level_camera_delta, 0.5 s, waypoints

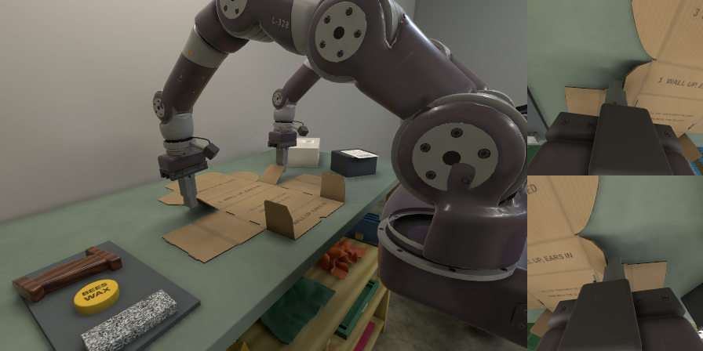R 54 243 865, -6 100 -5, 65 8 76, 0. L -181 243 590, 4 100 6, 65 -7 76, 0. Base. Camera 285, -1 30 96, 100 2 0

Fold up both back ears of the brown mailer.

R469475463479500518500 L531476537521500483500 B500500500
